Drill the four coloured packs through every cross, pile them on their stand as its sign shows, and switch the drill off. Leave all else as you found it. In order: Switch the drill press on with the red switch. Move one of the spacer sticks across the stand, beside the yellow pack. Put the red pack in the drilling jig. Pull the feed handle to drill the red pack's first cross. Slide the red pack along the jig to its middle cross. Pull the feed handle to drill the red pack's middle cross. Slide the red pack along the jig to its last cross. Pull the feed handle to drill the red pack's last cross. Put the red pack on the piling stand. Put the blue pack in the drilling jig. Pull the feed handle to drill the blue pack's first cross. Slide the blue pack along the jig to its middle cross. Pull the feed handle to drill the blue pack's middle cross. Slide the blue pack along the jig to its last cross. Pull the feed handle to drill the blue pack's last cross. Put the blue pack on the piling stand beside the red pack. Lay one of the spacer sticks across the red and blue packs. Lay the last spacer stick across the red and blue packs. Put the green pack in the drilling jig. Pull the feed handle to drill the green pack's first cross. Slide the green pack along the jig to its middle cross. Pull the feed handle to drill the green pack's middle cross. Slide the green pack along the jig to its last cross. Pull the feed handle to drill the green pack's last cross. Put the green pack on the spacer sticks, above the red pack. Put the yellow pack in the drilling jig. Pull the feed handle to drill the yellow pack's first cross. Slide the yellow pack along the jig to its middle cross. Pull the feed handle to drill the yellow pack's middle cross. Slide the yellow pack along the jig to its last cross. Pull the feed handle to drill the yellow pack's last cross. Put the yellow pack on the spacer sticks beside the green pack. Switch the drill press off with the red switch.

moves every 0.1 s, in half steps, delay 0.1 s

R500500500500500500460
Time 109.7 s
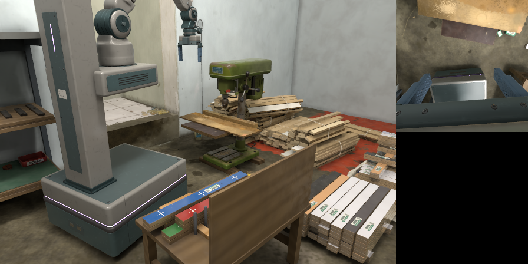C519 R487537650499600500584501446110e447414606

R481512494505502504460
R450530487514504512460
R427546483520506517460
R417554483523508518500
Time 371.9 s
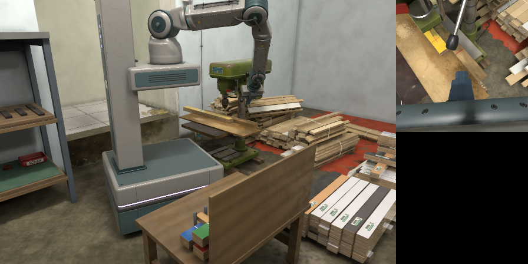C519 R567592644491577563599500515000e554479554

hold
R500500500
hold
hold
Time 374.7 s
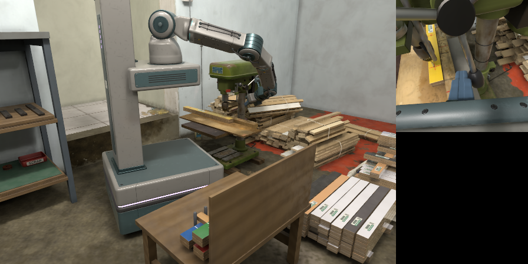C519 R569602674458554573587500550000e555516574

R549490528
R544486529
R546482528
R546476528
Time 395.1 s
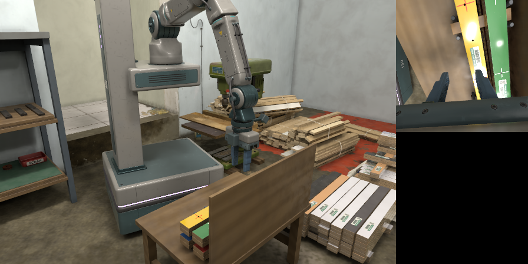C519 R531604465500600500554500416046e506468498

hold
hold
hold
hold
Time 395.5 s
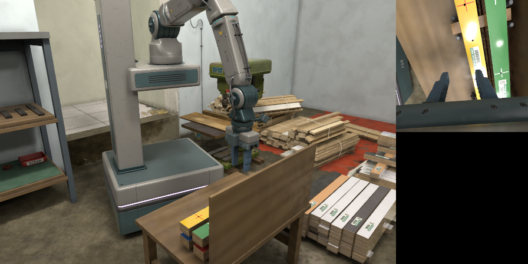C519 R531604465500600500554500416046e506468498

hold
R507498540497506500500
R516496581496512498500
R521494607493516498500
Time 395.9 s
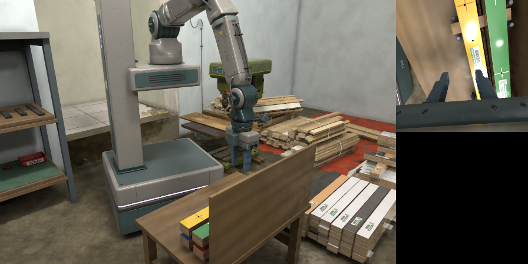C519 R531604467500600500553500415046e508467499

R520496610493516498500
R521496614494516499500
R521494614494518499500
R523494613494518499500
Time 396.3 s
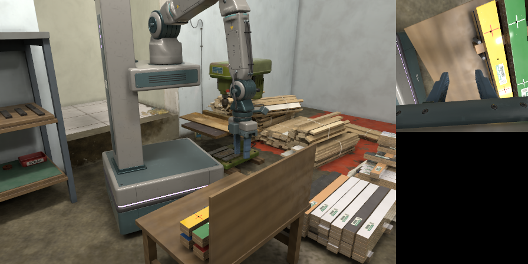C519 R536603489501600495543495410046e521460511

R523496613494518499500
R521496614494518499500
R521494614494518499500
R523494613493516498500
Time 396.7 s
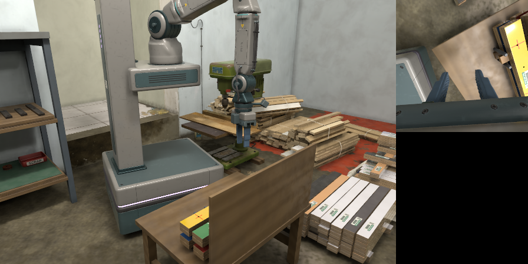C519 R540602513501600490531491405046e535457529

R523496613494516499500
R521496614494518499500
R521496614494518499500
R520496613493518498500
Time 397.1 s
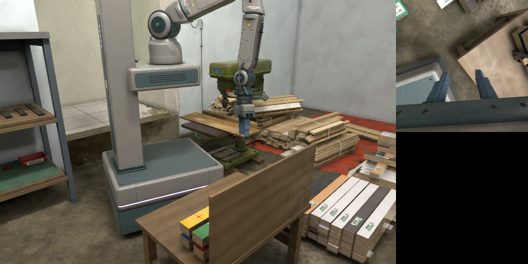C519 R545601536500599486519486403046e546456552

R520496613495518496500e518498627
R517496615496518495500e508496620
R512496616496518495500e499498618
R504498615497520492500e492498609
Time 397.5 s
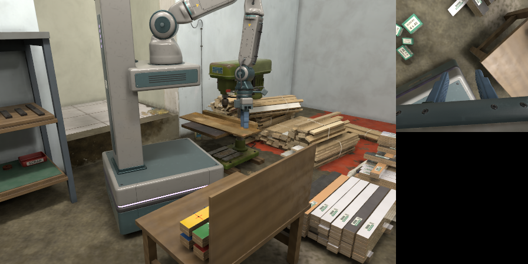C519 R549600563501598481504481402046e551455584

R498500617498522487500e486500598
R489500616500522483500
R482500616501524482500
R477502612502524479500
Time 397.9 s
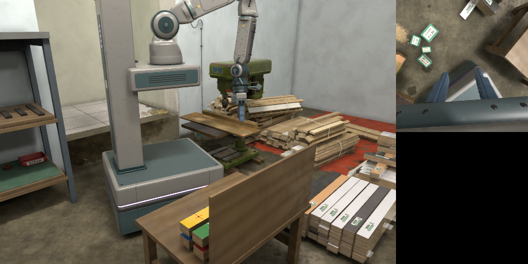C519 R548600587507598479487480403046e548455602

R469504611504524475500
R462504609504526472500
R459504606506526471500
R455506604504524469500e486542571
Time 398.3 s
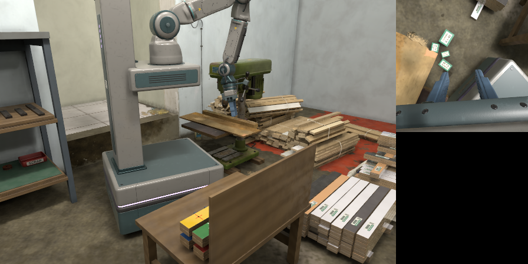C519 R541601609520595478466486407046e546460614

R453504601504524469500e477542580
R450502600507524470500
R447498600512524469500
R441494597513522468500
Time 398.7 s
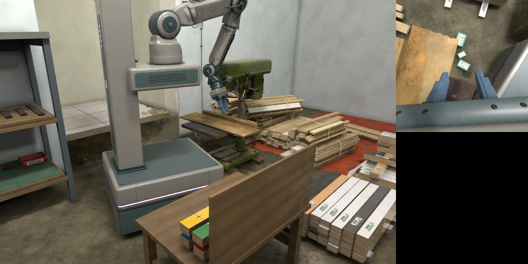C519 R533601628535591477450497413046e541466627

R438488597515518466500
R434484592516516468500
R435480589520514470500e431524575
R436476588522512469500e425526569
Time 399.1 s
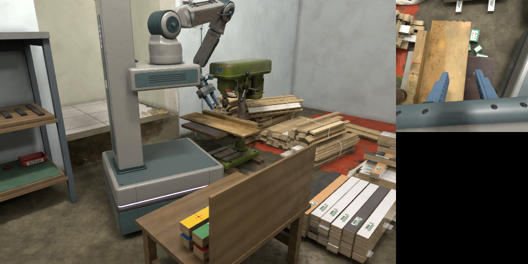C519 R520599648552583479440518422046e528473646

R442472586523512468500e421522565
R455468587523512468500
R471462587522512469500
R487460590522512469500
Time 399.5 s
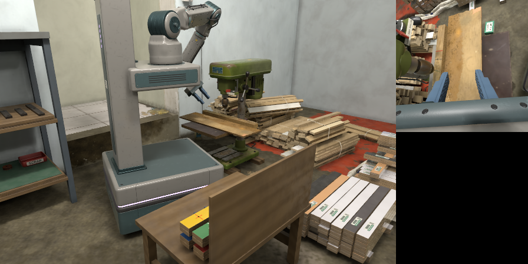C519 R508593666568572486440543432046e513477659

R500456590522512469500
R516452591523512470500
R527448592523512470500
R536446591523514468500e466508515
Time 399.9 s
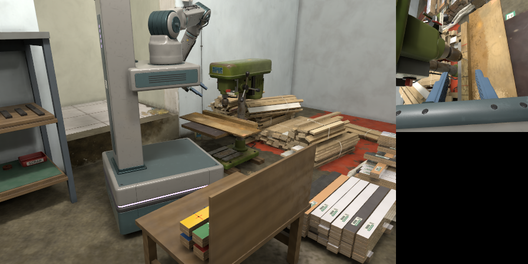C519 R508585684581558489447565446046e501477666

R537446590522514469500
R534452582520512473500
R527458570518510477500
R516474541511504484500
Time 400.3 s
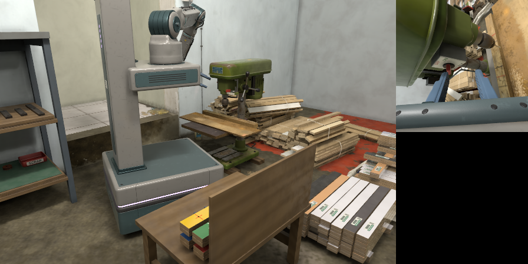C519 R515574702590541488457582462046e494479669

R506490515
hold
R500502500500500500500
hold
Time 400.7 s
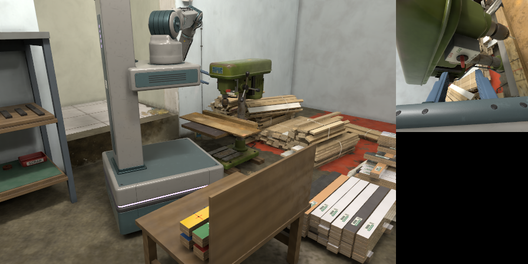C519 R517571708593535488463587467046e491480670

hold
hold
hold
hold
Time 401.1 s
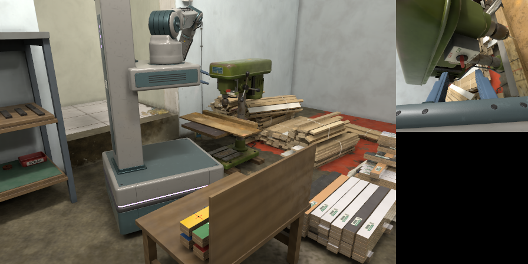C519 R517571708593535488463587467046e491480670

hold
hold
hold
hold
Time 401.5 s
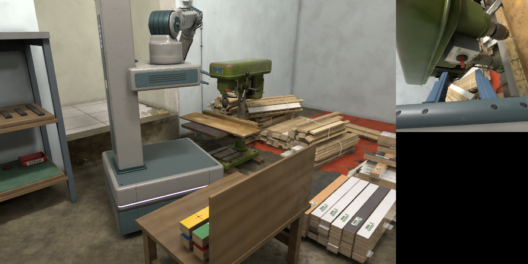C519 R517571708593535488463587467046e491480670

hold
R534512495500498500480
R564524489
R576528488
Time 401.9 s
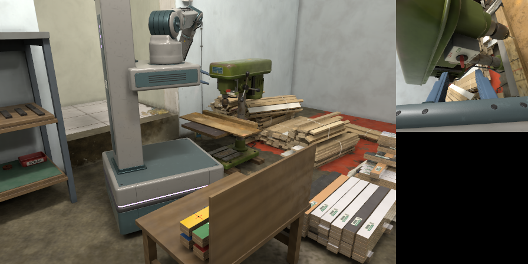C519 R521572707593535488463587467026e494481669

R560522493
R534514495
R513504498
R500500500
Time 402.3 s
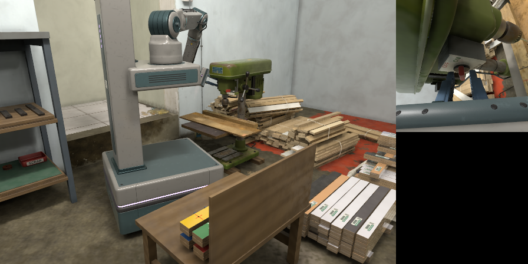C519 R532577706593535488463587467026e498483668

hold
hold
R500500500500500500474
hold
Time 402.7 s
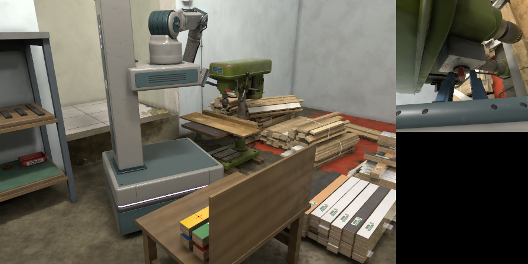C519 R532576706593535488463587467026e498483668

hold
hold
hold
R500500500495498506500
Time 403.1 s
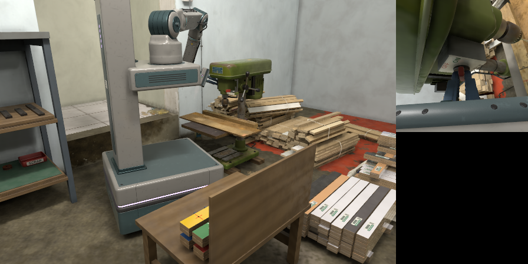C519 R532576706593536488462586467009e498483668

R500500500485498516500
R500500500478498524500
R499500498475500526500
R499502498475500526500
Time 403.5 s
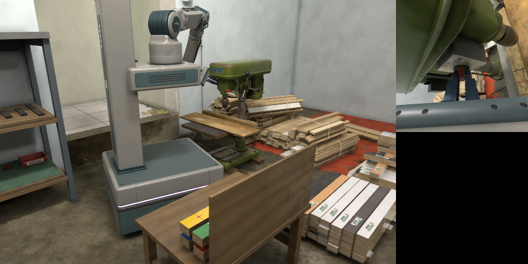C519 R532577706589543485454579459009e501481667

R499502498473500528500
R500502497473500528500
R500502497475500526500
R500502497475500526500
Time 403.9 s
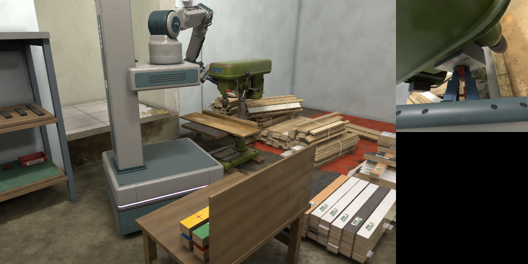C519 R531577706577558475439558445009e506478664

R500502497475500526500
R500502497475500526500
R500502497475500526500
R500502497475500526500
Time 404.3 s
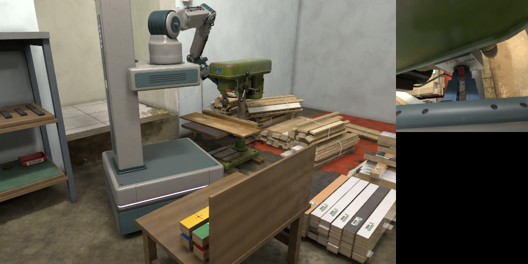C519 R531577706567566466431538438009e509480662

R500502497475500526500
R500502497475500526500
R499500496475500526500
R499500496482500519500
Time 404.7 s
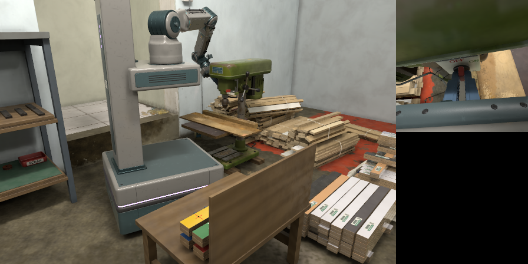C519 R531577705552571452426509433009e510486662

hold
R500500497497498502500
hold
hold
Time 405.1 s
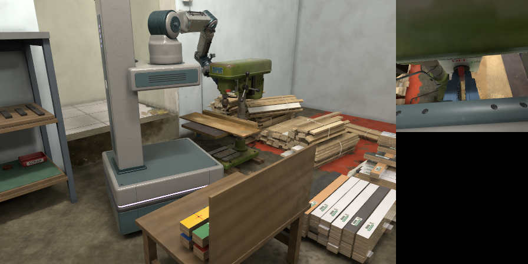C519 R531577705547571448426500433009e510487662

hold
hold
R481478512499498498540
R461454524499498498540
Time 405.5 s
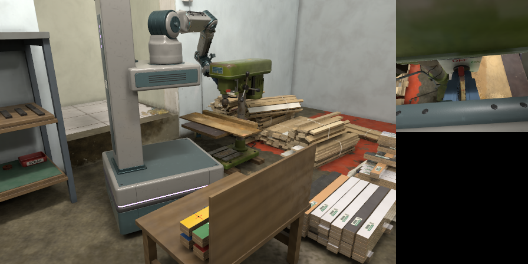C519 R531577705547571448426500433009e510487662

R433436521499498498540
R425450497499500498528
R429468479
R441476475e501470494
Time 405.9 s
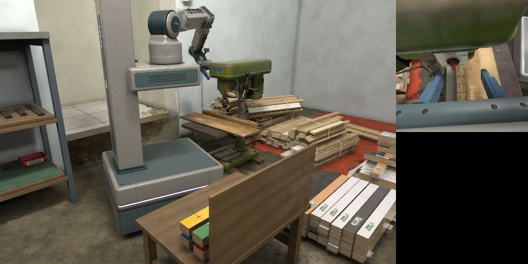C519 R520568708548571448426500433070e506481664

R467488482
hold
R499500498
hold
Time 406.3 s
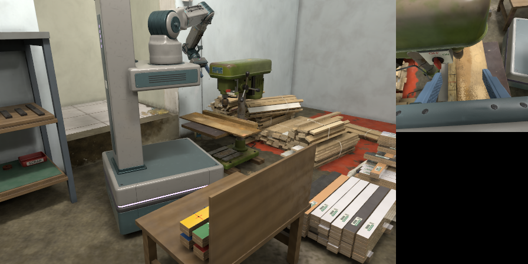C519 R512564704548571448426500433070e506477664

hold
R500500500
hold
hold
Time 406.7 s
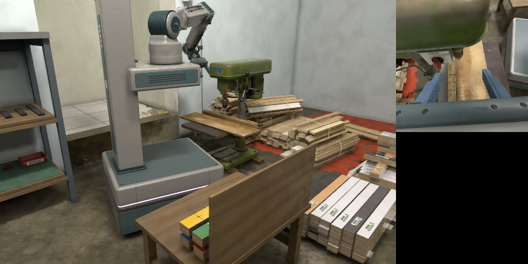C519 R512565704548571448426500433070e506477664

hold
hold
hold
hold
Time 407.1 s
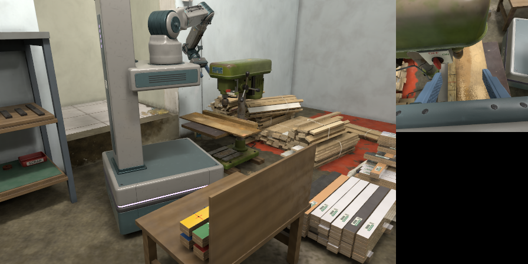C519 R512565704548571448426500433070e506477664

hold
hold
hold
hold
